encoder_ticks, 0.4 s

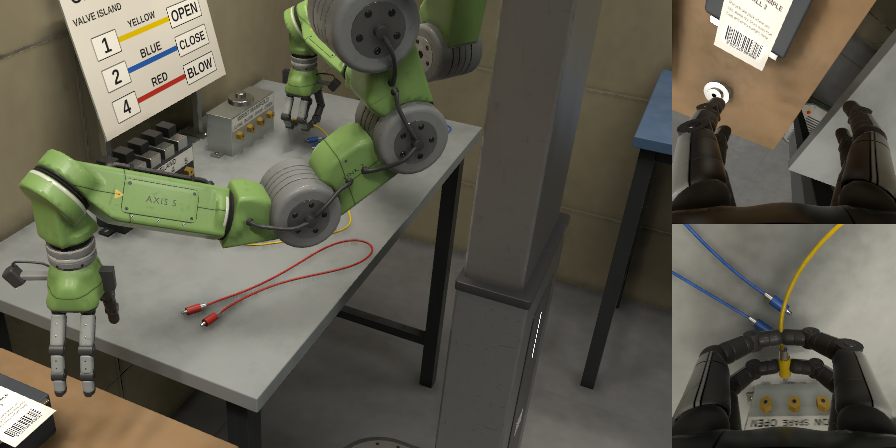R joints 30 7 36 58 135 127 16, 485 -432 48, -1 0 -100, 1 100 0, 0, tips 18 -7 129, 18 3 129, -18 12 129, -18 -12 129. L joints 45 -22 66 65 55 -141 127, 351 464 106, 0 0 -100, 45 -89 0, 126, tips 18 74 147, 18 -74 147, -18 -74 147, -18 74 147. Torso joints 805. Base. Camera -302 1094 836, 35 -78 -52, -90 -43 3
2390,2128,2462,2703,3582,3490,2227,0,18,-7,129,18,3,129,-18,12,129,-18,-12,129,2557,1795,2802,2793,2672,442,3491,126,18,74,147,18,-74,147,-18,-74,147,-18,74,147,805,0,0,2048

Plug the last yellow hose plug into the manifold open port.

2406,2259,2365,2612,3642,3390,2271,0,18,3,122,18,-14,116,-18,-6,117,-18,7,117,2558,1794,2803,2794,2672,442,3490,126,18,74,147,18,-74,147,-18,-74,147,-18,74,147,805,0,0,2048
